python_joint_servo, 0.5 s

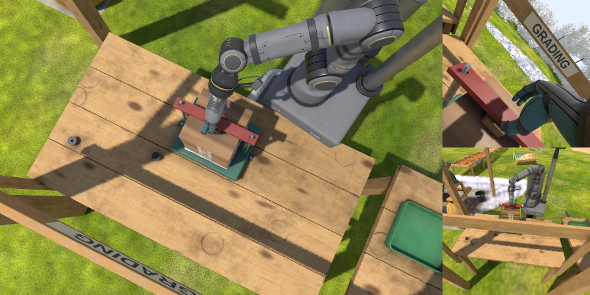R joints 53 -15 8 122 44 54 -75, 371 -160 348, 7 -1 -100, 98 16 7, 43, tips 12 12 104, 18 67 106, 3 67 105. Torso joints 527. Base. Camera 539 -33 1276, -13 -7 -99, -58 82 1
arm.servo_j([0.928, -0.261, 0.141, 2.137, 0.759, 0.934, -1.316])
arm.gripper.move(0.043)
arm.move_thumb(0.012, 0.012, 0.104)
arm.move_index(0.018, 0.067, 0.106)
arm.move_middle(0.003, 0.067, 0.105)
torso.move(0.527)
base.move(0.000, 0.000, 0.000)

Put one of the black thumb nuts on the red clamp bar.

arm.servo_j([0.867, -0.037, 0.267, 1.924, 0.714, 0.607, -0.999])
arm.move_thumb(0.012, 0.011, 0.104)
